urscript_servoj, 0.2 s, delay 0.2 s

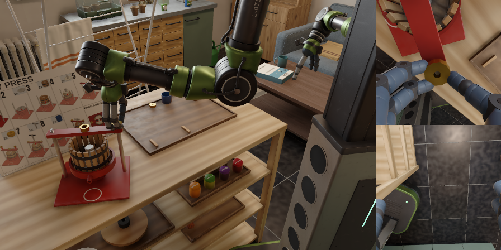R joints 7 27 56 33 -106 53, 594 -225 144, 5 3 -100, 52 -85 0, 126, tips 0 -75 146, 12 74 147, -12 74 147. L joints 80 0 104 42 -109 91, 213 567 208, 0 0 -100, 93 -37 0, 17, tips 0 18 144, 12 -20 146, -12 -12 144. Torso joints 816. Base. Camera -570 471 718, 82 -12 -56, -15 -99 0
servoj([0.1274, 0.4785, 0.9841, 0.5792, -1.8540, 0.9300]) # right
rq_move(0) # right
set_thumb([0.000, -0.075, 0.146]) # right
set_index([0.012, 0.074, 0.147]) # right
set_middle([-0.012, 0.074, 0.147]) # right
servoj([1.3981, 0.0053, 1.8146, 0.7279, -1.8966, 1.5809]) # left
rq_move(221) # left
set_thumb([0.000, 0.018, 0.144]) # left
set_index([0.012, -0.020, 0.146]) # left
set_middle([-0.012, -0.012, 0.144]) # left
set_torso([0.816])
set_base([0.000, 0.000, 0.0000])

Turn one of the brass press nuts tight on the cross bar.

servoj([0.1258, 0.4804, 0.9808, 0.5786, -1.8521, 0.9307]) # right
servoj([1.3965, 0.0155, 1.8111, 0.7266, -1.9005, 1.5762]) # left
rq_move(214) # left
set_thumb([0.000, 0.021, 0.144]) # left
set_index([0.012, -0.022, 0.146]) # left
set_middle([-0.012, -0.014, 0.144]) # left
set_base([0.000, 0.000, -0.0003])
